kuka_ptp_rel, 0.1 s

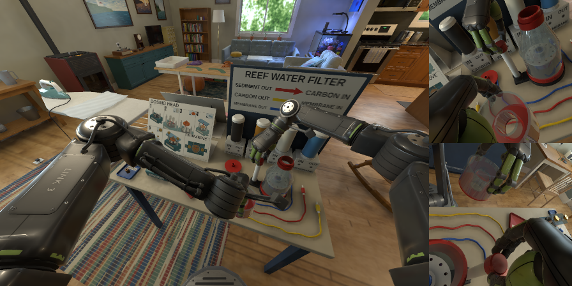R joints 90 39 -98 69 130 -83 -92, 497 -203 175, 1 0 -100, -45 89 -1, 25, tips 14 27 124, 24 66 126, 6 68 125, -9 40 59, -21 39 54. L joints 92 8 -100 126 46 -83 112, 327 -101 179, -3 -16 -99, -97 24 -1, 84, tips 15 1 124, 24 -98 126, 6 -98 125, -10 -43 56, -22 -42 51. Torso joints 450. Base. Head 0 42. Camera 96 -12 628, 75 0 -66, 0 -100 -1

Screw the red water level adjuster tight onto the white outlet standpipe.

R: PTP_REL {A1 0.45, A2 3.39, A3 -0.39, A4 5.15, A5 -1.89, A6 6.92, A7 9.56}
R: GRIP(10.0)
L: PTP_REL {A1 0.05, A2 0.01, A3 0.05, A4 0.01, A5 0.07, A6 -0.01, A7 -0.01}
L: GRIP(69.0)
